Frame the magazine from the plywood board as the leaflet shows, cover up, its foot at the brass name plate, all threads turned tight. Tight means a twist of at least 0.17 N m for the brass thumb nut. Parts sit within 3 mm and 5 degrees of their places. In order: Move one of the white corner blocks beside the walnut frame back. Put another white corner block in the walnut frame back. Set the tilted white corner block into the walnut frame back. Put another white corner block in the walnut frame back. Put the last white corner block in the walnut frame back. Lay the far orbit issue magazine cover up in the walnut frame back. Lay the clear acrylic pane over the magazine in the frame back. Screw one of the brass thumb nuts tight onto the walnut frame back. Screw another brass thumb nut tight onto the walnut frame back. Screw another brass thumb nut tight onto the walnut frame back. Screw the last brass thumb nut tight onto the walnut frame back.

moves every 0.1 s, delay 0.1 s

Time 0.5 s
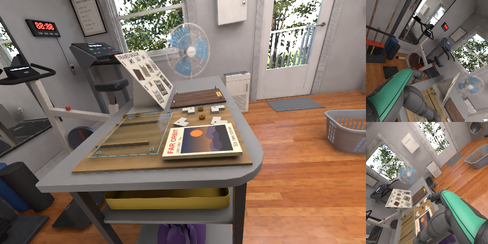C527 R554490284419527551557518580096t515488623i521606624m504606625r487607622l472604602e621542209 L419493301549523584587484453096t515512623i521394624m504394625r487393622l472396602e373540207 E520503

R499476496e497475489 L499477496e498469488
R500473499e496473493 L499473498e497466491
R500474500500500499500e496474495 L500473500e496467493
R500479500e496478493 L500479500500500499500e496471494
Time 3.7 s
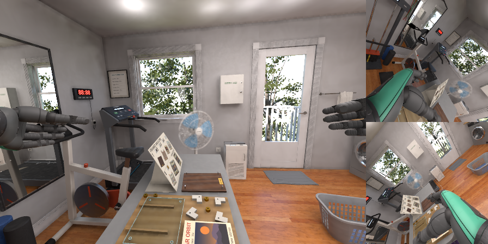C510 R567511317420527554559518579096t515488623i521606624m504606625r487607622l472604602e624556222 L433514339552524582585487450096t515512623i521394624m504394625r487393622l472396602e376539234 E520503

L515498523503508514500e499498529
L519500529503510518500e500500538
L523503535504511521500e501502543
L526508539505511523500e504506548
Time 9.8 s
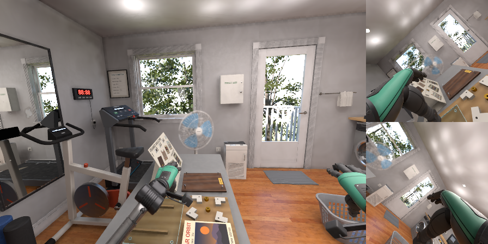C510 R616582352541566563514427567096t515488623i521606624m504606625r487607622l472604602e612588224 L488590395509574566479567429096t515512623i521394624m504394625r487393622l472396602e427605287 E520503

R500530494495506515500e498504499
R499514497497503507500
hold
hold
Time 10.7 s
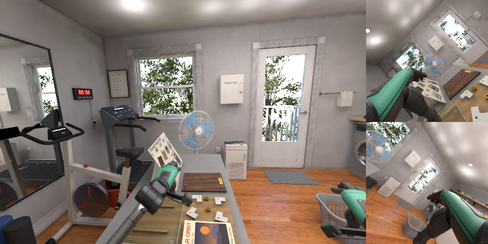C510 R615590350534574557528433569096t515488623i521606624m504606625r487607622l472604602e611590224 L488590395509574566479567429096t515512623i521394624m504394625r487393622l472396602e427605287 E520503

Re476527505
Re473526507
Re470525508
Re476519507
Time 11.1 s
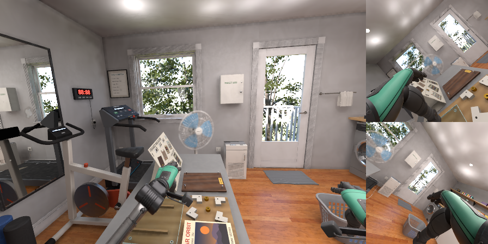C510 R615590350534574557528434569096t515488623i521606624m504606625r487607622l472604602e602600226 L488590395509574566479567429096t515512623i521394624m504394625r487393622l472396602e427605287 E520503

hold
R499500500
hold
hold
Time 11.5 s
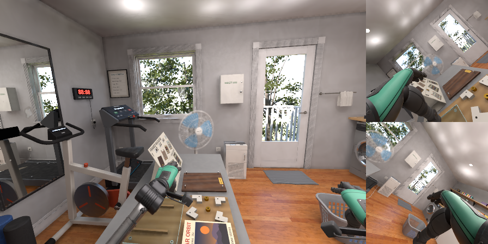C510 R615590350535574557528433569096t515488623i521606624m504606625r487607622l472604602e596605228 L488590395509574566479567429096t515512623i521394624m504394625r487393622l472396602e427605287 E520503

hold
B501499501
B503496503
R501500500 B506493505
B510489507
B513485510
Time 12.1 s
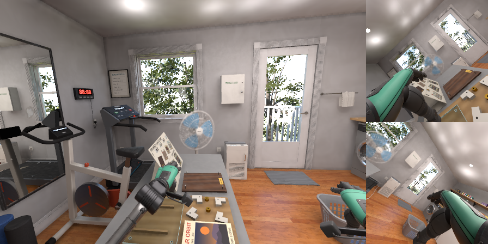C510 R616590350535574557528433569096t515488623i521606624m504606625r487607622l472604602e596605228 L488590395509574566479567429096t515512623i521394624m504394625r487393622l472396602e427605287 E520503

B516481513
B519479515
B523476517
B525472519
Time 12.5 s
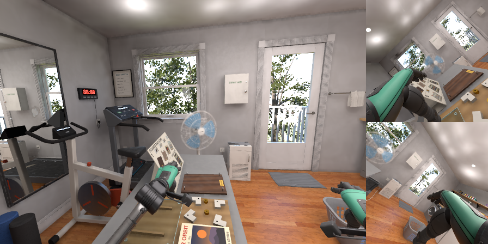C510 R616590350535574557528433569096t515488623i521606624m504606625r487607622l472604602e596605228 L488590395509574566479567429096t515512623i521394624m504394625r487393622l472396602e427605287 E520503

B528469522
B531466524
B534463525
B535461527
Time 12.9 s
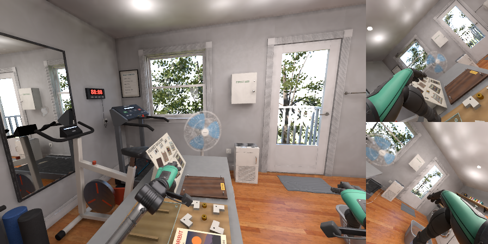C510 R616590350535574557528433569096t515488623i521606624m504606625r487607622l472604602e596605228 L488590395509574566479567429096t515512623i521394624m504394625r487393622l472396602e427605287 E520503

B537459529
B540457531
B542455532
B543453533
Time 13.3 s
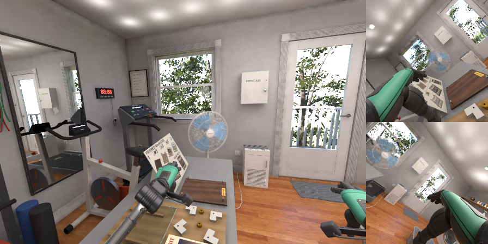C510 R616590350535574557528433569096t515488623i521606624m504606625r487607622l472604602e596605228 L488590395509574566479567429096t515512623i521394624m504394625r487393622l472396602e427605287 E520503

B544452533
B546451534
B546450535
B547449536
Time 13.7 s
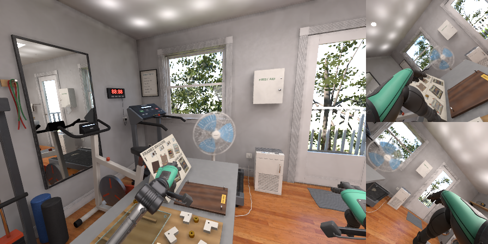C510 R616590350535574557528433569096t515488623i521606624m504606625r487607622l472604602e596605228 L488590395509574566479567429096t515512623i521394624m504394625r487393622l472396602e426605287 E520503

B548449536
B548448536
B547448536
B547449536
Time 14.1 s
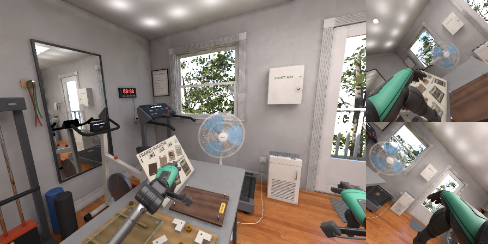C510 R616590350535574557528433569096t515488623i521606624m504606625r487607622l472604602e596605228 L488590395509574566479567429096t515512623i521394624m504394625r487393622l472396602e427605287 E520503

B547450536
B546450535
B545451534
B544453533
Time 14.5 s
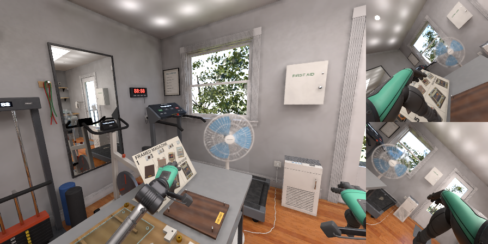C510 R616590350535574557528433569096t515488623i521606624m504606625r487607622l472604602e596605228 L488590395509574566479567429096t515512623i521394624m504394625r487393622l472396602e427605287 E520503

B542455532
B540456531
B538458530
B537460528
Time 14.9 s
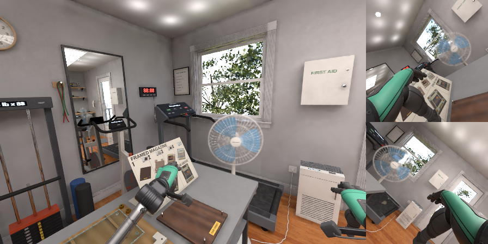C510 R615590350535574557528434569096t515488623i521606624m504606625r487607622l472604602e595605227 L488590395509574566479567429096t515512623i521394624m504394625r487393622l472396602e426605287 E520503

B534463526
B532465524
B529468522
B526471520
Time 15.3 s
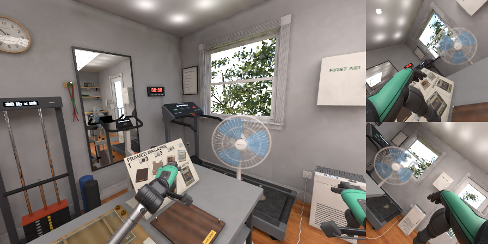C510 R615590350534574557528434569096t515488623i521606624m504606625r487607622l472604602e595605227 L488590395509574566479567429096t515512623i521394624m504394625r487393622l472396602e426605287 E520503

B523474518
B521477516
B518480514
B514484511
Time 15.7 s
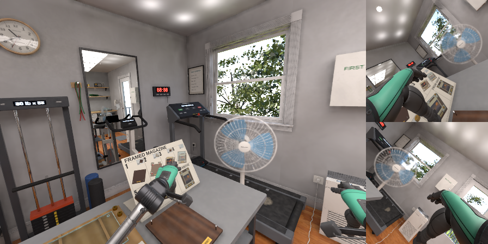C510 R615590350535574557528433569096t515488623i521606624m504606625r487607622l472604602e595605228 L488590395509574566479567429096t515512623i521394624m504394625r487393622l472396602e426605287 E520503

B511488509
B508492506
B504495504
hold
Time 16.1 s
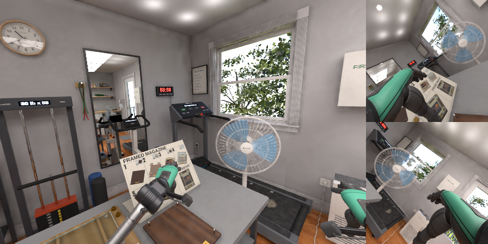C510 R615590350534574557528434569096t515488623i521606624m504606625r487607622l472604602e595605228 L488590395509574566479567429096t515512623i521394624m504394625r487393622l472396602e426605287 E520503

hold
hold
hold
hold
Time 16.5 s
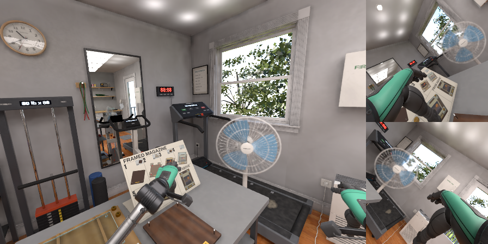C510 R616590350535574557528433569096t515488623i521606624m504606625r487607622l472604602e596605228 L488590395509574566479567429096t515512623i521394624m504394625r487393622l472396602e427605287 E520503

E500505
E500526
E499559
E499593
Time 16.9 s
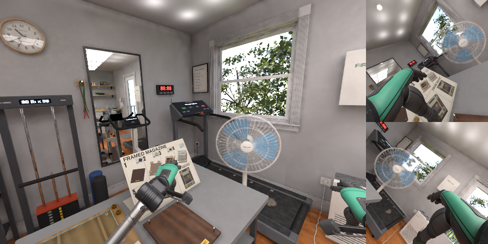C511 R616590350535574557528433569096t515488623i521606624m504606625r487607622l472604602e596605227 L488590395509574566479567429096t515512623i521394624m504394625r487393622l472396602e427605287 E520505

E499615
E499619
E499603
E499570
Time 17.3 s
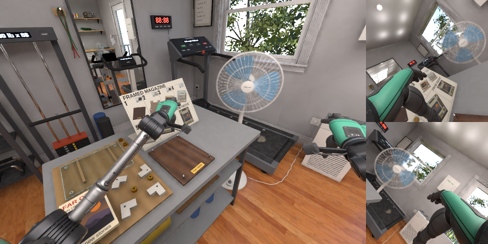C535 R616581351535574557528433569096t515488623i521606624m504606625r487607622l472604602e596596228 L489581395509574566479567429096t515512623i521394624m504394625r487393622l472396602e427596287 E520528

hold
hold
hold
hold
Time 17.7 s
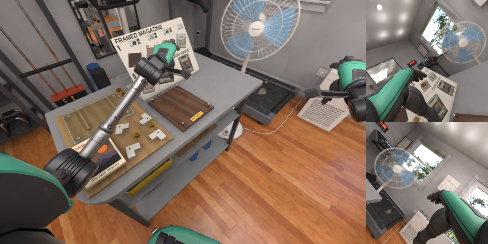C549 R616576353535574557528433569096t515488623i521606624m504606625r487607622l472604602e596591230 L489576397509574566479567429096t515512623i521394624m504394625r487393622l472396602e427591289 E519542

hold
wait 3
Li501500500m501500500r500516501l500505502
Li502500500r500544493l502529507
Li502500500m502500500r502561465l506557491
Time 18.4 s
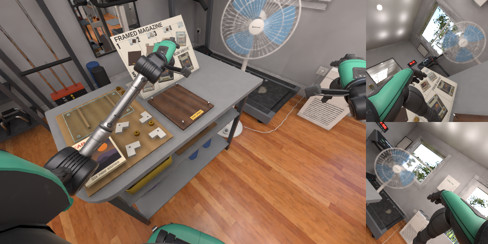C549 R616576353535574557528433569096t515488623i521606624m504606625r487607622l472604602e596591230 L489576397509574566479567429096t515512623i522395624m505394625r487405623l472400604e427591289 E519542

Lr503545448l507557463
Lr502517459l504530455
Lr501503483l500506469
Lr500500497l500500491
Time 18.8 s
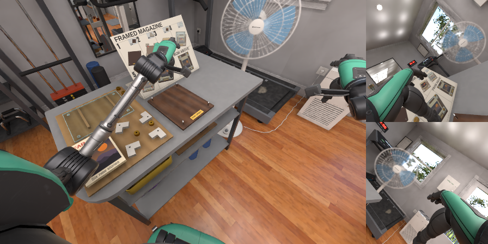C549 R616576353535574557528433569096t515488623i521606624m504606625r487607622l472604602e596591230 L489576397509574566479567429096t515512623i523394624m506394625r490459571l478462567e427591289 E519542

Lt500499500i500505501m500502500r500500496l501500496
R500499493 L494505494497502502500t500493501i500510501m500507500
R500499485 L487513486492505506500t500489501i500514501m500512500r500500497
R500499478 L481518479489508508500t500485501i501512500m500512500
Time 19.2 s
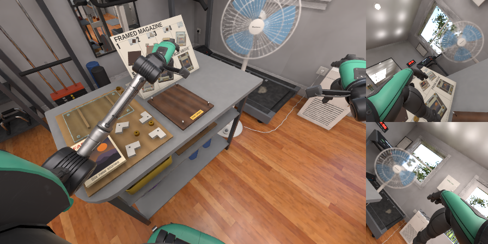C549 R616576351534574557528433569096t515488623i521606624m504606625r487607622l472604602e596591229 L487577396509576564476564427092t515507624i523403626m506399625r490460567l479461560e426590289 E519542

R499500474 L479520477487510508500t500488500i501511500m500512500
R500500471 L478522476486510508500t500489500i500504500m500512500
R501500471 L478523476485510508500i500504500m500505500
R501500471 L478523476485511508500t500499500i499500500
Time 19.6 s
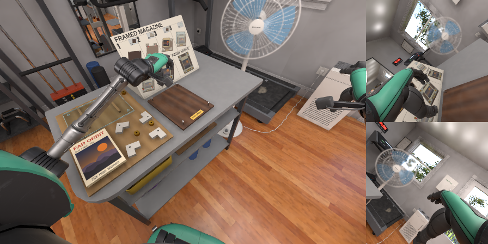C549 R616576340535574558528433569096t515488623i521606624m504606625r487607622l472604602e598592220 L479587386507587548460547421062t515492624i524415626m506415625r490460566l479461560e411585286 E519542

R501500471 L477523476485511507500t500492500i500505500m500503500r500500499l500499499
R500500470 L477524476485511506500t500499500i500501500m500501500l500499500
R500500470 L477523477485511505500t500494500i500503500m500504500
R500500473 L477523477485512505500t500502500i500499500m500501500
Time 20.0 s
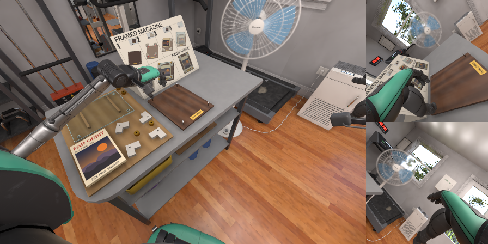C549 R616576328535574558528433569096t515488623i521606624m504606625r487607622l472604602e599592207 L469596375504596529444526421055t515487624i524418626m506416625r490460566l479461559e399576282 E519542

R500500475 L478523477485512505500
R500500479e501495477 L479523478486511504500t500503500i500499500m500499500r500500501
R500500482 L480523480487510503500
R501499485 L484523485490508502500
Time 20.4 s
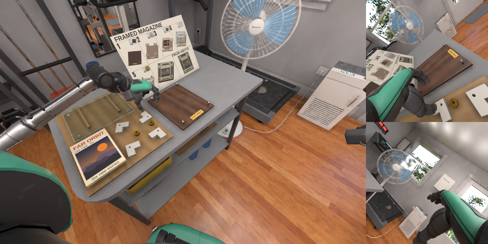C549 R616576318535574558528433569096t515488623i521606624m504606625r487607622l472604602e599591196 L460606365501600509431507428056t515489624i524417626m506417625r490460566l479460560e391568279 E519542

R500499487 L490521490493505501500
R500500492 L495514495496503500500
hold
L500501500
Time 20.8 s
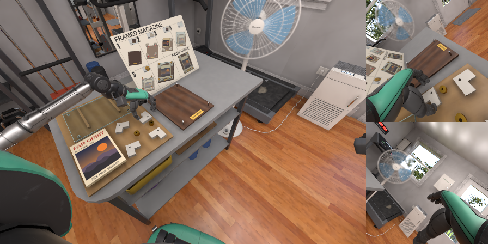C549 R616575314535574558528433569096t515488623i521606624m504606625r487607622l472604602e598590191 L456613361500600500426500433057t515489624i524417626m506417625r490460566l479460560e390567277 E519542

hold
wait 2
L498505499500497500500
L496511499500495500500
L496514499500496500500
